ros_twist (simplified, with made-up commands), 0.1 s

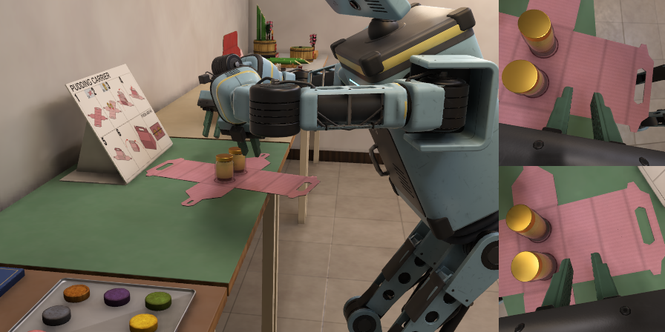R 509 -293 102, 24 47 -85, 88 -47 -1, 25. L 409 -106 99, -25 -46 -85, -88 47 0, 25. Base. Camera 524 1391 517, -7 -95 -29, -100 7 0

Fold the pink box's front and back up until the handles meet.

right_twist: {linear: {x: 0.245, y: -0.085, z: -0.021}, angular: {x: -0.24, y: 0.12, z: 0.02}}
right_gripper: {position: 0.025}
left_twist: {linear: {x: -0.242, y: 0.087, z: -0.016}, angular: {x: 0.26, y: -0.11, z: 0.01}}
left_gripper: {position: 0.025}
cmd_vel: {linear: {x: 0.000, y: 0.000}, angular: {z: 0.00}}
